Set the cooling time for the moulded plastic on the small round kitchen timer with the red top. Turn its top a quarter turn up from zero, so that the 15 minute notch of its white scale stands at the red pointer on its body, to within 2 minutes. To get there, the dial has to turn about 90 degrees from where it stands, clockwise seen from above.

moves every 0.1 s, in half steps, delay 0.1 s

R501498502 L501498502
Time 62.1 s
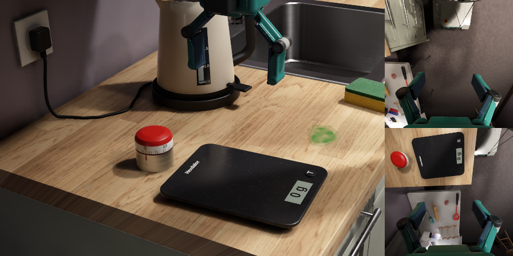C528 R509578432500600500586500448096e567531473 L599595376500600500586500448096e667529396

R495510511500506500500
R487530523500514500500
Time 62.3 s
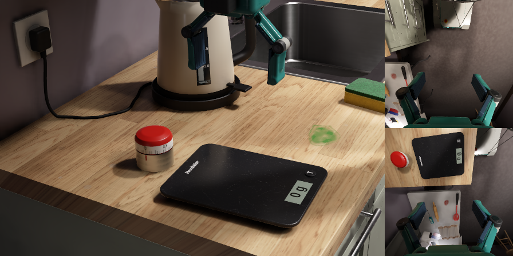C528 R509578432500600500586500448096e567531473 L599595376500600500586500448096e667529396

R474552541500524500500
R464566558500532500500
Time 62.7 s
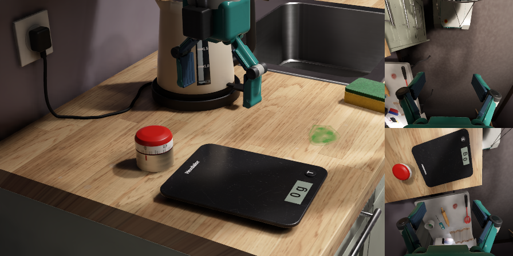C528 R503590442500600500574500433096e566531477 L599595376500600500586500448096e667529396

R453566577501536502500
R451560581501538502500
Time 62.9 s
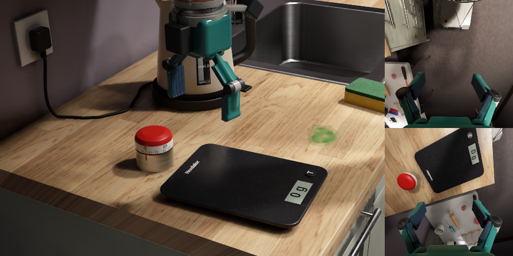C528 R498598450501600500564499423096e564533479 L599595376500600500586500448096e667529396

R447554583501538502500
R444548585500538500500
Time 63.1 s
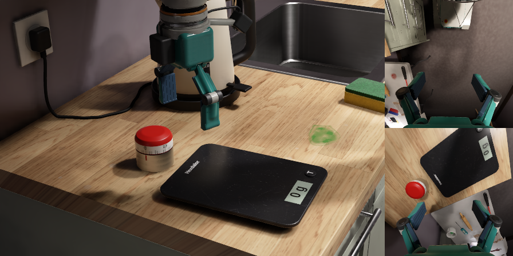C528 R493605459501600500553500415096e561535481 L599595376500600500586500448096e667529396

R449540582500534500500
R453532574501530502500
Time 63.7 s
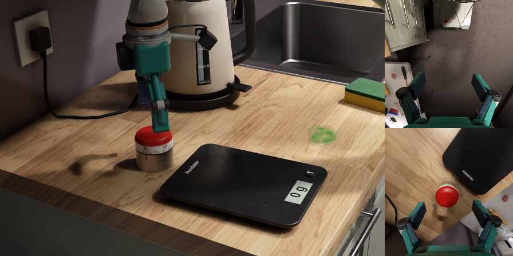C528 R479615479501600500525500403096e550545486 L599595376500600500586500448096e667529396

R498496501
hold
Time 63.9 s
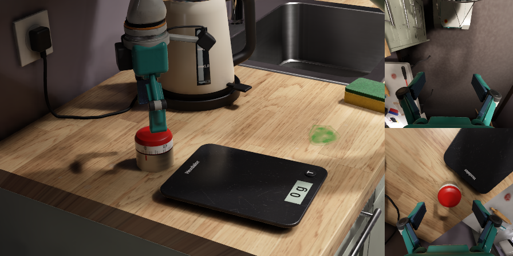C528 R479615480500600500524500403096e550546486 L599595376500600500586500448096e667529396

R500498500
R501508502
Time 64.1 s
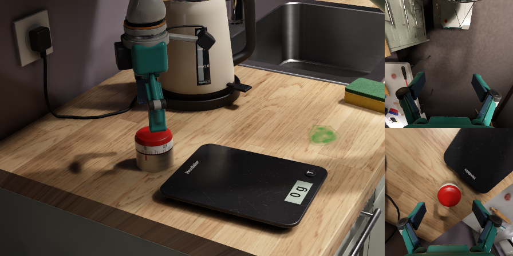C528 R479615480500600500524500403096e550546486 L599595376500600500586500448096e667529396

R501520502
R501530502
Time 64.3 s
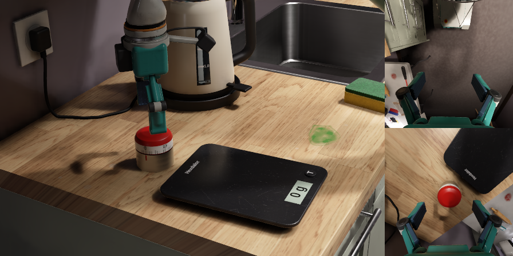C528 R479617480500600500524500403096e550546486 L599595376500600500586500448096e667529396

R500532500500500500488
R500526500
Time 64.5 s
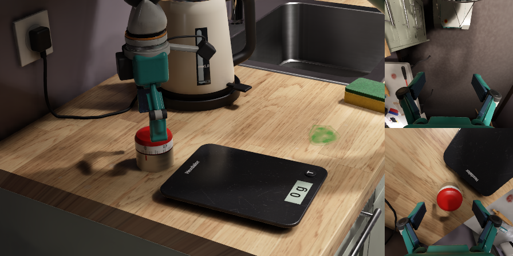C528 R479620480500600500524500403096e549547486 L599595376500600500586500448096e667529396

R502518499
R501508502
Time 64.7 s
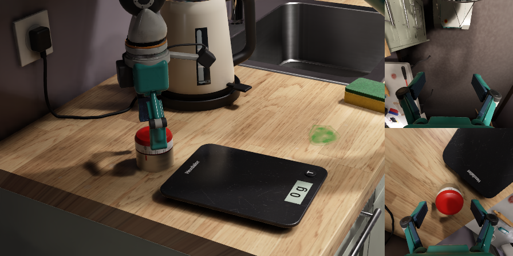C528 R479623480500600500524500403085e548548486 L599595376500600500586500448096e667529396

R501502502
hold
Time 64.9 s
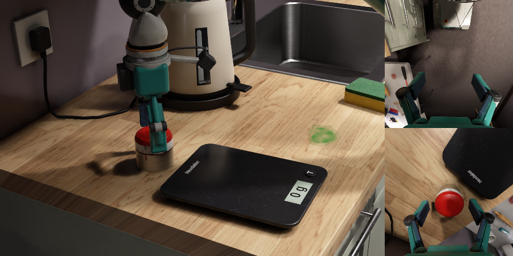C528 R479624480500600500524500403084e548548486 L599595376500600500586500448096e667529396

R500498500500500500466
hold
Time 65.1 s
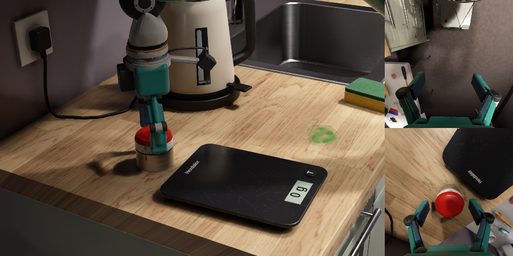C528 R479624480500600500524500403084e548548486 L599595376500600500586500448096e667529396

hold
hold
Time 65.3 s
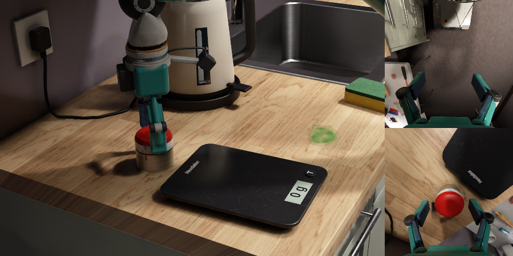C528 R479624480500600500524500403081e548548486 L599595376500600500586500448096e667529396

hold
hold
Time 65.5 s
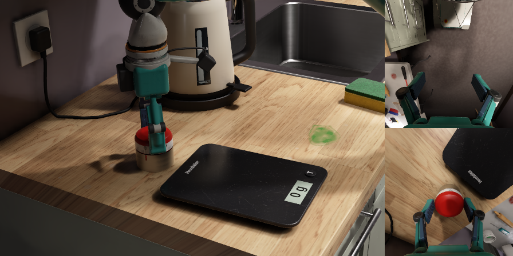C528 R479624480500600500524500403061e548548486 L599595376500600500586500448096e667529396

hold
hold
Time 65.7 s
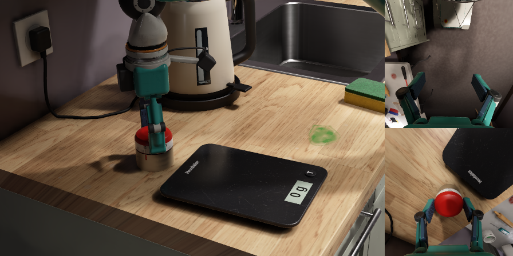C528 R479624480500600500524500403061e548548486 L599595376500600500586500448096e667529396

hold
hold
R501496502
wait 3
R501504502
R501510502500504500500
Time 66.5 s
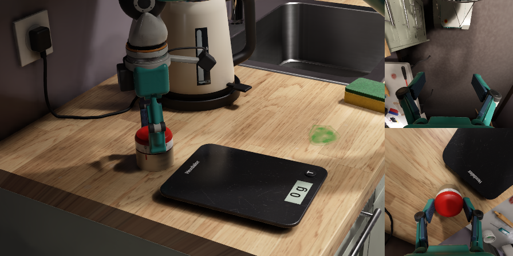C528 R479624480500600500524500403061e548548486 L599595376500600500586500448096e667529396

R501512502500528500500
R501512502500558500500
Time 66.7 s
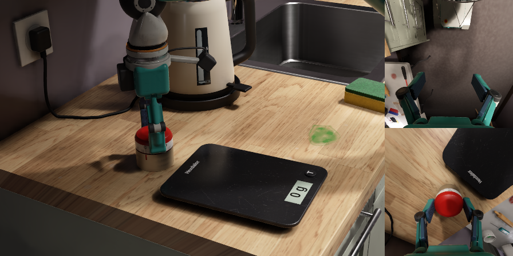C528 R479624480500600500523500403061e548548486 L599595376500600500586500448096e667529396

R501512502500584500500
R501512502499600498500
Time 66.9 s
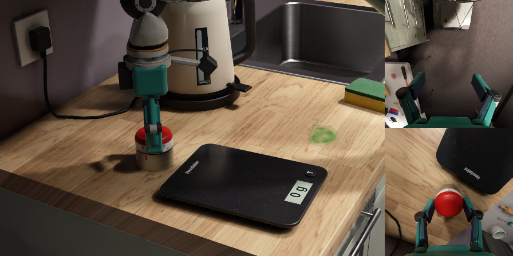C528 R479624480499600500503500400061e548548486 L599595376500600500586500448096e667529396

R500512500499608498500
R500512500499610498500
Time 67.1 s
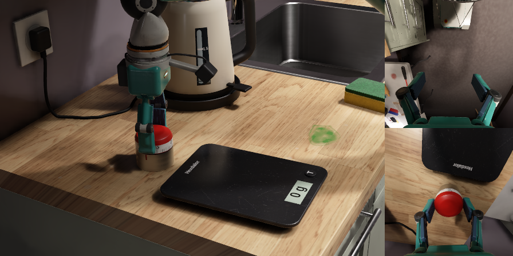C528 R479624480499600500468500405061e548548486 L599595376500600500586500448096e667529396

R500512500499608498500
R500512500499602498500
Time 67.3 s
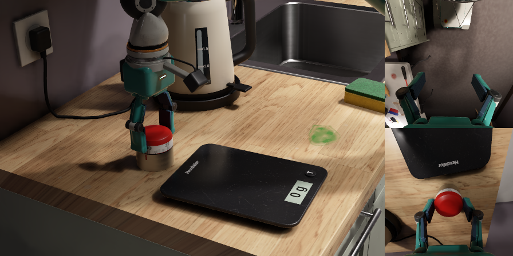C528 R479624480500600500434500425061e548548486 L599595376500600500586500448096e667529396

R500512500499582498500
R500512500500556500500
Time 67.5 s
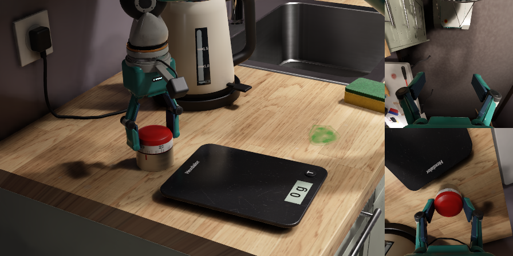C528 R479624480500600501411500454061e548548486 L599595376500600500586500448096e667529396

R500512500500528500500
hold
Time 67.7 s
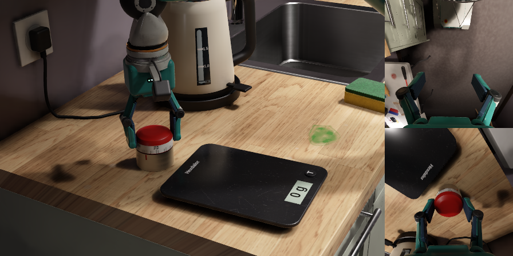C528 R479624480500600501403500474061e548548486 L599595376500600500586500448096e667529396

hold
R500504500500502500510
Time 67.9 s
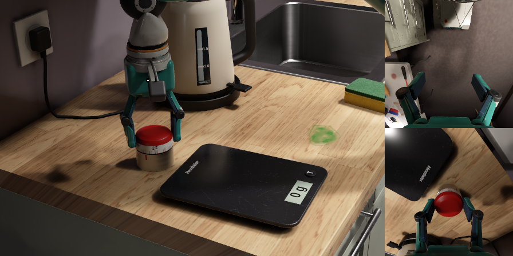C528 R479624480500600501402500478061e548548486 L599595376500600500586500448096e667529396

R500498500499502498523
hold
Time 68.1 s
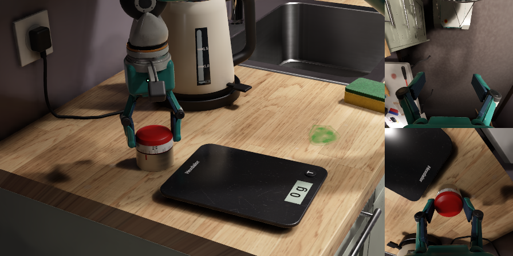C528 R479624480500600501402500478061e548548486 L599595376500600500586500448096e667529396

R500498500498500501500
hold
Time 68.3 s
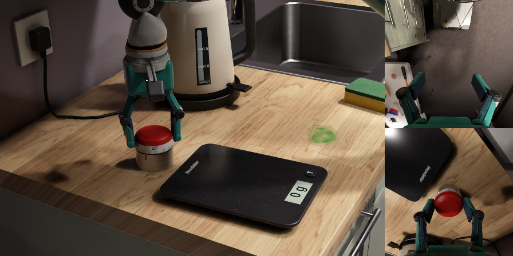C528 R479624480501600500402501479066e548548486 L598595376500600500586500448096e667529396

hold
L500498500
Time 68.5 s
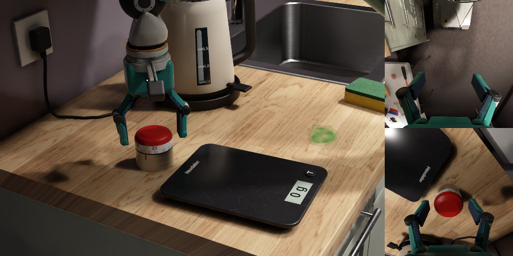C528 R479624480500600500402500479084e548548486 L599595376500600500586500448096e667529396

R500494500500500500512
R504478499
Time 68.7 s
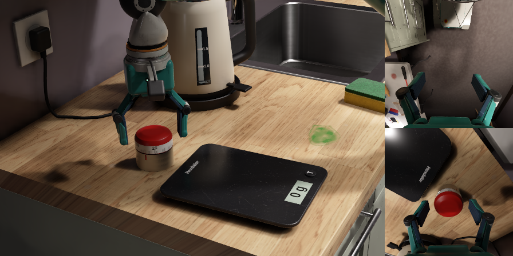C528 R479624480500600500402500479084e548548486 L599595376500600500586500448096e667529396

R512458499
R534442501
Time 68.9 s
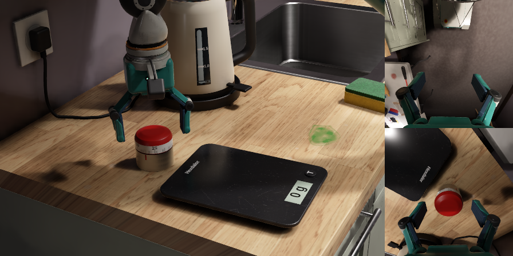C528 R479622480500600500402500479096e549547486 L598595376500600500586500448096e667529396

R558436500
R577444499
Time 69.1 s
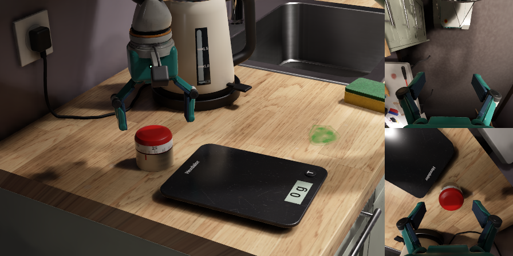C528 R482617480500600500402500479096e552543487 L598595376500600500586500448096e667529396

R587458500
R591470499
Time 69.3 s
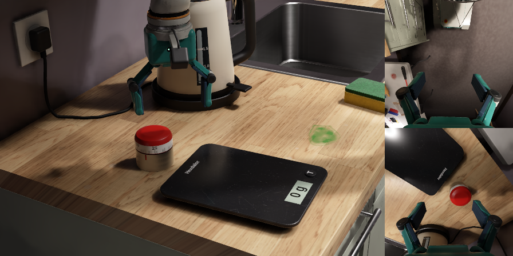C528 R490611480499600500402499479096e560537488 L599595376500600500586500448096e667529396

R590474498
R575480498
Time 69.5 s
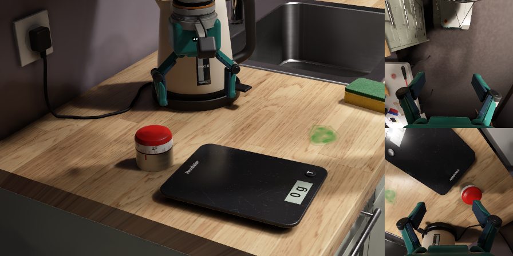C528 R499608480499600500402499479096e569531490 L599595376500600500586500448096e667529396

R555486499
R527494501
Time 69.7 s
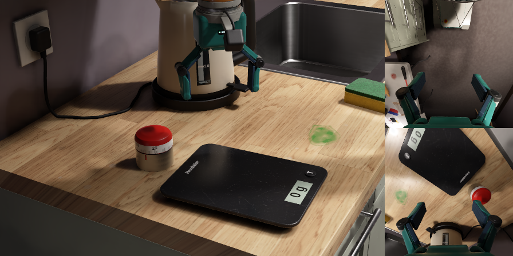C528 R508605479499600500402499479096e576527491 L599595376500600500586500448096e667529396

R508498502
hold
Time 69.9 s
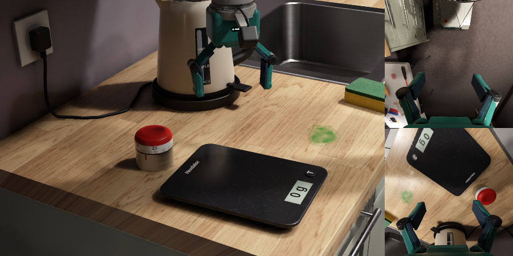C528 R511605479499600500402499479096e579525491 L599595376500600500586500448096e667529396

hold
hold
